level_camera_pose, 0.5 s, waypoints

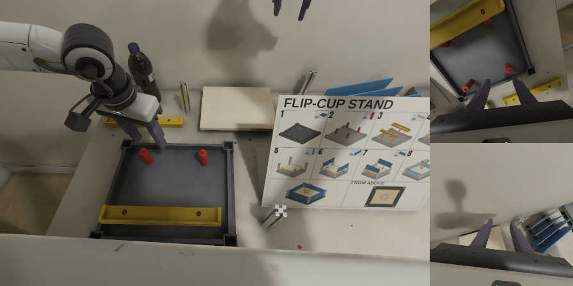R 184 209 533, 24 82 52, 91 0 -42, 50. L -172 416 287, 3 100 9, -95 1 30, 62. Base. Head 3 56. Camera 1330, 0 83 56, 100 0 0
R546552383524582552591500458050 L457604322503600509405501530062 B500500500 E500500

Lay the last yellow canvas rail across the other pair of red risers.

L449608338496599509410500457062
